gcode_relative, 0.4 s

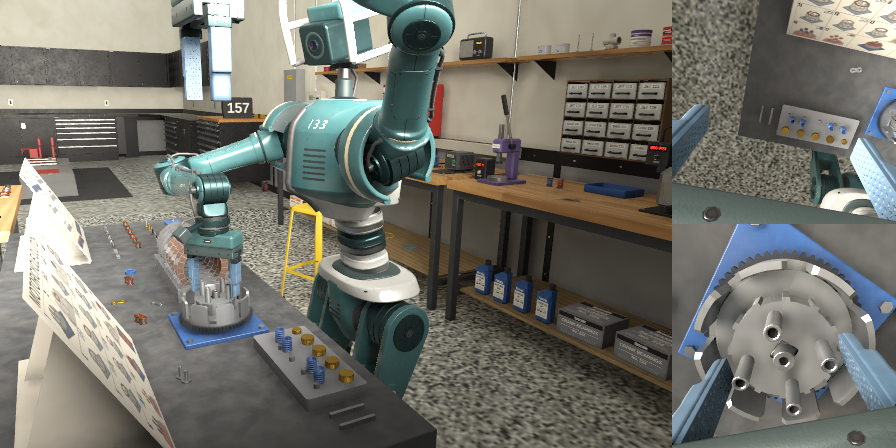R 328 2 965, 1 0 -100, 71 -71 0, 82. L 435 408 1360, 0 0 -100, 0 -100 0, 110. Base. Camera 597 1036 1355, -46 -86 -23, -88 47 1

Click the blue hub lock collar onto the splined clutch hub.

T1 G91 G1 X1.1 Y-3.7 Z27.9 A0.0 B0.1 C-1.0 S82.1
